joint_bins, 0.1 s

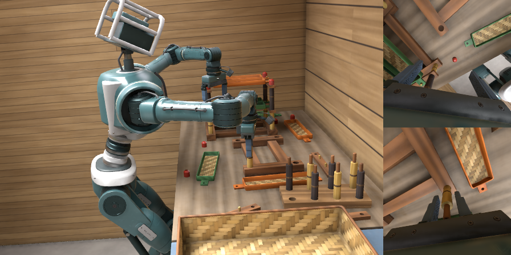R joints 94 45 -100 108 -90 83 -93, 437 -178 895, 0 0 -100, -41 -91 0, 36. L joints 110 46 -96 113 107 -93 7, 401 170 1019, 0 1 -100, -87 -50 0, 110. Torso joints 354. Base. Camera -26 -1527 1478, 17 93 -31, 98 -20 -8

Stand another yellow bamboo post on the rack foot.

131 128 130 128 131 132 128 83 128 128 128 128 128 128 128 255 128 128 128 128
